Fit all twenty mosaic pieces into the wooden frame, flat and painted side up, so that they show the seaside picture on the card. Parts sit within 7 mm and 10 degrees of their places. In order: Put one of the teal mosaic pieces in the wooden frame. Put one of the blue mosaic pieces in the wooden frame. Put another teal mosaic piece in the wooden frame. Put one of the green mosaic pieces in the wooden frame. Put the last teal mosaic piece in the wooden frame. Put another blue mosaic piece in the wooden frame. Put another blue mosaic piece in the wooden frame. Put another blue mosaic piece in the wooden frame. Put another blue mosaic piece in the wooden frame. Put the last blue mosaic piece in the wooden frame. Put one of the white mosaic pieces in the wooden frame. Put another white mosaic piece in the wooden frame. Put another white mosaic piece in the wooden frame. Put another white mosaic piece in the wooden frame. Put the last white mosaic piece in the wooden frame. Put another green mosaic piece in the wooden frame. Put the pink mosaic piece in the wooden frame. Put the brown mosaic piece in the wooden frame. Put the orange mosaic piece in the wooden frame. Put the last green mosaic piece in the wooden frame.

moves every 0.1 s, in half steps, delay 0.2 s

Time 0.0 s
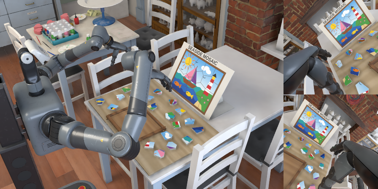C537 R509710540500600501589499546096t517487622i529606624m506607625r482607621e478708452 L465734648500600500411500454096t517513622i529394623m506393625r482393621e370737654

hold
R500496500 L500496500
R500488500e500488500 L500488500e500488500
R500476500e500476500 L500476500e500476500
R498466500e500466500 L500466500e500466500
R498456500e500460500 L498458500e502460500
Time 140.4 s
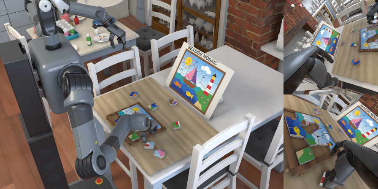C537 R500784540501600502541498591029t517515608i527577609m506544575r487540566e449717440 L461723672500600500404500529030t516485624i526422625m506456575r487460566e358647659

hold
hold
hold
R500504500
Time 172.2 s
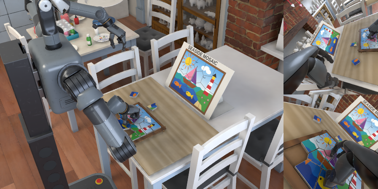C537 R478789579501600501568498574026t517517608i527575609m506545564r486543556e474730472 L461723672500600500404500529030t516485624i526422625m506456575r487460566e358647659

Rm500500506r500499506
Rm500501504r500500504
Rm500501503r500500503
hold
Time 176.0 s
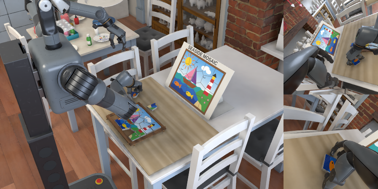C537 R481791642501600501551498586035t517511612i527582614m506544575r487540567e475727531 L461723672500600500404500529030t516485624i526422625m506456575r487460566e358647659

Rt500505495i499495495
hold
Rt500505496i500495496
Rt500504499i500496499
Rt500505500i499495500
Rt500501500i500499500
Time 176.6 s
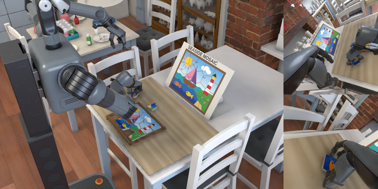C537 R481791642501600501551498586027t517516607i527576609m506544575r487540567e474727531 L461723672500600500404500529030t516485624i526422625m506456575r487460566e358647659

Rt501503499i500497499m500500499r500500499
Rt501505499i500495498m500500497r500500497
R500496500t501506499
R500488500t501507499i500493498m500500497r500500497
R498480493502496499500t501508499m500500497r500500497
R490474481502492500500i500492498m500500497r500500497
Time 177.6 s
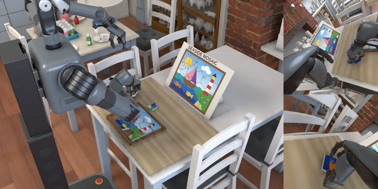C537 R479785637501600502545497589026t517517608i527576609m506544569r487540561e478727525 L461723672500600500404500529030t516485624i526422625m506456575r487460566e358647659

R445498385498444501500e550472399
R441500382498442501500m500500497r500501498e547462405
R444504389498446501500e543456418
R449508400500450502500
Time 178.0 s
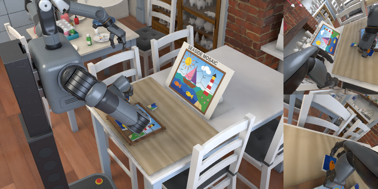C537 R468782615501600502510498599026t517517608i527576609m506544566r487541558e489725504 L461723672500600500404500529030t516485624i526422625m506456575r487460566e358647659

R462510422500462502500
R476510448498474501500
R487508472498486501500 L500500500
R495504488498494501500
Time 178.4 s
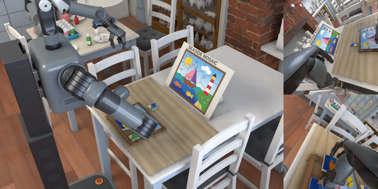C537 R458784594500600503475498597026t517517608i527576609m506544564r487542556e496716488 L461723672500600500404500529030t516485624i526422625m506456575r487460566e358647659

hold
hold
hold
R501502502496502509500
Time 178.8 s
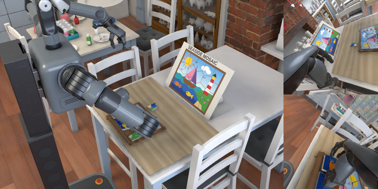C537 R456785590500600501468499595026t517517608i527576609m506544564r487542556e497714487 L461723672500600500404500529030t516485624i526422625m506456575r487460566e358647659

R503504503492504515500
R504506501495504513500
R502510499496502507500
R500512498
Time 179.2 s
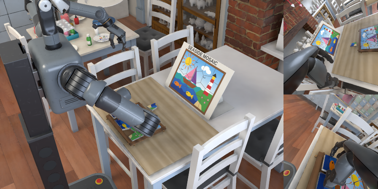C537 R456785591494600498470500595026t517517608i527576609m506544564r487542556e499713489 L461723672500600500404500529030t516485624i526422625m506456575r487460566e358647659

R500510500
R500510500
R500510500
hold
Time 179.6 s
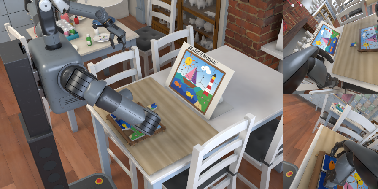C537 R456787591491600497470500596026t517517608i527576609m506544564r487542556e499713489 L461723672500600500404500529030t516485624i526422625m506456575r487460566e358647659

hold
hold
hold
R498500500
hold
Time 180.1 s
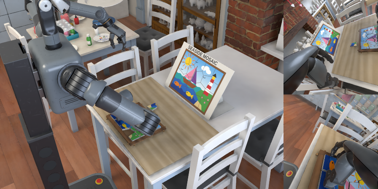C537 R456789591491600497470500596026t517517608i527576609m506544564r487542556e498714489 L461723672500600500404500529030t516485624i526422625m506456575r487460566e358647659

hold
hold
Rt501504499i500496499
Rt500501500i500499500
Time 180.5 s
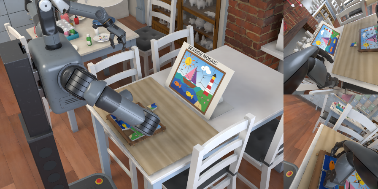C537 R456789590491600497471500596026t517517608i527576609m506544564r487542556e498714489 L461723672500600500404500529030t516485624i526422625m506456575r487460566e358647659

Rt500499500i500501500
Rt500498500i500502500
hold
Rm500499504r500499504
Rm500499507r500498506
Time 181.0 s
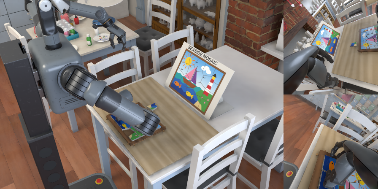C537 R456789591491600497470500596027t517517608i527576610m506544564r487542556e498714489 L461723672500600500404500529030t516485624i526422625m506456575r487460566e358647659

Rm500499507r500498506
Rm500500506r500499506
R500498498m500501505
R500496498t501500500r500501503
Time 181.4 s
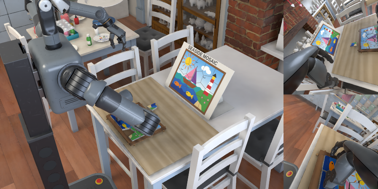C537 R456789591491600497470500596028t517516608i527578609m506543570r487540562e498714489 L461723672500600500404500529030t516485624i526422625m506456575r487460566e358647659

R500490500
R507484504r500500501
R519480507502498500500r500500501
R542478515502496499500
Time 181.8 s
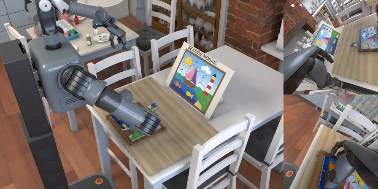C537 R456788590491600497470500596029t517516608i527578609m506544574r487540566e499713489 L461723672500600500404500529030t516485624i526422625m506456575r487460566e358647659

R568480525501496496500
R592488536501494496500
R607496542503492495500
R617500544503490495500
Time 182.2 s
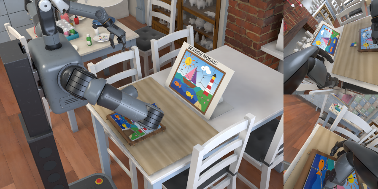C537 R463784593492600498469499595029t517516608i527578609m506544575r487540567e503707492 L461723672500600500404500529030t516485624i526422625m506456575r487460566e358647659

R621502545503490495500
R613504543503492495500
R600510538503494495500
R578512528503496497500
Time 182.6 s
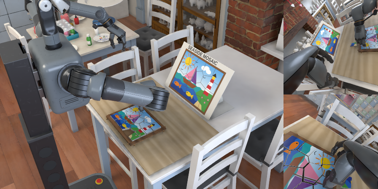C537 R490783603496600500462498592029t517516608i527578609m506544575r487540567e510693504 L461723672500600500404500529030t516485624i526422625m506456575r487460566e358647659

R549512517500496498500
R527508509
R510504502500500498500
R500500500500500498500
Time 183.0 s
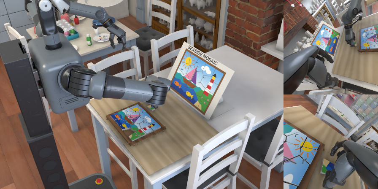C537 R507785610498600502458498591029t517516608i527578609m506544575r487540567e508695512 L461723672500600500404500529030t516485624i526422625m506456575r487460566e358647659

hold
R500500500
R500504500
R500508502
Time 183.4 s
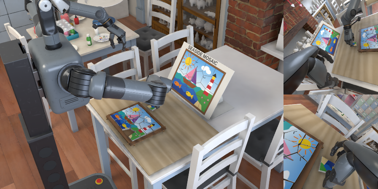C537 R508785610499600502458498591029t517516608i527578609m506544575r487540567e508695512 L461723672500600500404500529030t516485624i526422625m506456575r487460566e358647659

R500512502
R500516500
R500516500
R500516500
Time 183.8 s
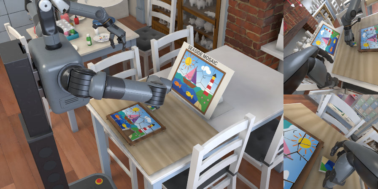C537 R508787611499600502458498591029t517516608i527578609m506544575r487540567e507696513 L461723672500600500404500529030t516485624i526422625m506456575r487460566e358647659

R500512500
hold
hold
hold
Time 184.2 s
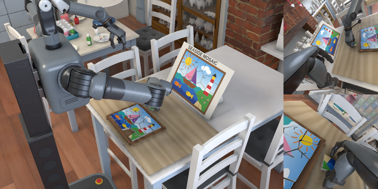C537 R508790611499600502458498591029t517516608i527578609m506544575r487540567e506699514 L461723672500600500404500529030t516485624i526422625m506456575r487460566e358647659

Rt500505500i500496500
hold
hold
Rt500503500i500495500
Ri500494500
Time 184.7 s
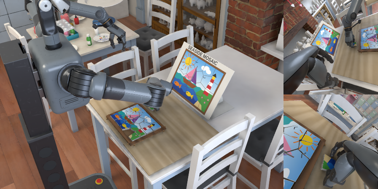C537 R508790611499600502458498591023t517519608i526574609m506544575r487540567e506699514 L461723672500600500404500529030t516485624i526422625m506456575r487460566e358647659

Rt500502500
Rt500499499i500498499
Rt500503499i500496498m500500498r500500498
R500496498t501504498m500500497r500500497
R500488500t501507498i500494498
R497480495500496500500t501507498i500493498m500500497r500500497
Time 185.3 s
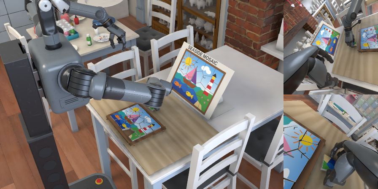C537 R508790611499600502458498591022t517519608i526570609m506544574r487540567e506699514 L461723672500600500404500529030t516485624i526422625m506456575r487460566e358647659

R491474487500488500500t500508498i499492497m500500497r500500497
R482470473500476500500m500500497
R470470455500460500500t501508498m500500497r500500497e510484469
R459480440500446500500e507490471
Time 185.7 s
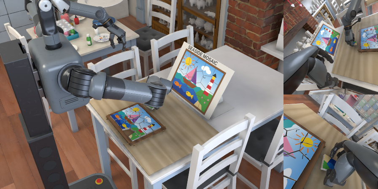C537 R507786609499600502454498589021t517520608i526571610m506544570r487540563e507697512 L461723672500600500404500529030t516485624i526422625m506456575r487460566e358647659

R452490430500436502500m500500497r500500497e503498472
R447498423500432502500e502502478
R446500420500430502500m500500497r500501498e501500480
R446500420500430502500e502496486
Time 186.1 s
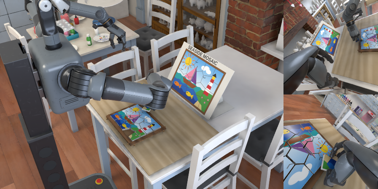C537 R499782597499600502425498566021t517520608i526571610m506544567r487540559e509695505 L461723672500600500404500529030t516485624i526422625m506456575r487460566e358647659

R445500422498430501500
R445500422498430501500m500501499r500501499
R445500422498428501500
R449502425498432500500e504488499
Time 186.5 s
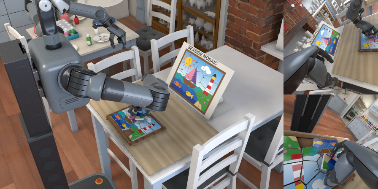C537 R488782580498600501402498520021t517520608i526571610m506544564r487541558e509694501 L461723672500600500404500529030t516485624i526422625m506456575r487460566e358647659

R455504433498440500500
R464506447498454501500
R476510465498470501500
R486508480500484500500
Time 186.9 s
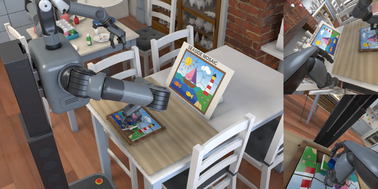C537 R477782564498600500404498471021t517520608i526571610m506545564r487542557e510692500 L461723672500600500404500529030t516485624i526422625m506456575r487460566e358647659

R494502492500492500500
hold
hold
R502506500
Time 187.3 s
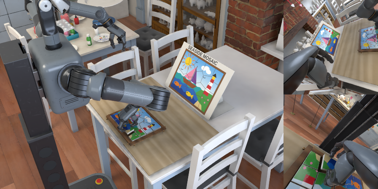C537 R473784559498600499410498456021t517520608i526571610m506545564r487542557e510693500 L461723672500600500404500529030t516485624i526422625m506456575r487460566e358647659

R504510501
R502514500
R500514500
R498512500
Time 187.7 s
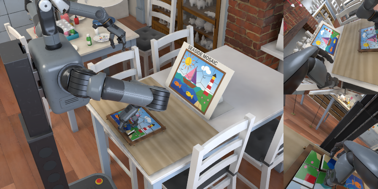C537 R474785559498600499410498456021t517520608i526571610m506545564r487542557e510693500 L461723672500600500404500529030t516485624i526422625m506456575r487460566e358647659

R500510500500500498500
R500506500
hold
hold
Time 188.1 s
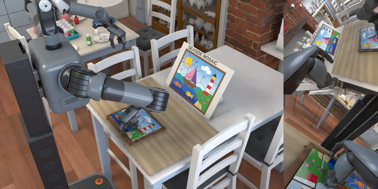C537 R474788560499600499410498456021t517520608i526571610m506545564r487542557e509695501 L461723672500600500404500529030t516485624i526422625m506456575r487460566e358647659

Rt501506499i499494498r500501500
Rt501502499i500498499r500501500
Rt500499500i500501500r500499500
Rt500498500i500502500r500499500
Rt500497500i500502500
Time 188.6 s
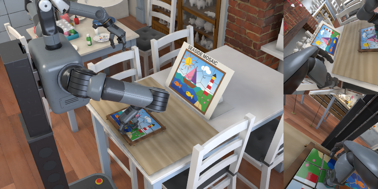C537 R474788560499600499410499456021t517520608i526571610m506545564r486543557e509695501 L461723672500600500404500529030t516485624i526422625m506456575r487460566e358647659

Rt500494501i501506500m500499504r500499503
Rt500496500m500499507r500499505
Rm500498507r500500506
Ri500502499m500500506r500499506
